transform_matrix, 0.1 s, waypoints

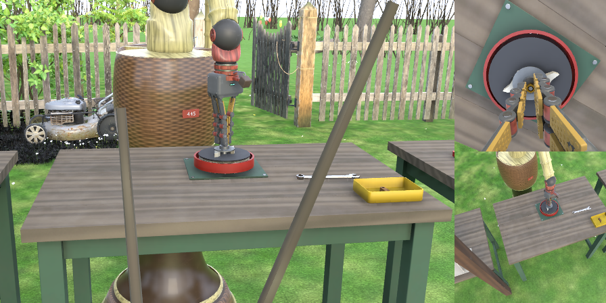R 538 -58 89, 0 0 -100, 22 -97 0, 11. Base. Camera 1823 -777 455, -84 48 -27, 49 87 2
matrix: 0.975 0.223 -0.005 0.538 0.223 -0.975 0.000 -0.058 -0.005 -0.001 -1.000 0.089; gripper: 0.011
base: 0.000 0.000 0.000

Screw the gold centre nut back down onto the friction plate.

matrix: 0.992 0.124 -0.007 0.539 0.124 -0.992 0.001 -0.058 -0.007 -0.001 -1.000 0.091; gripper: 0.006
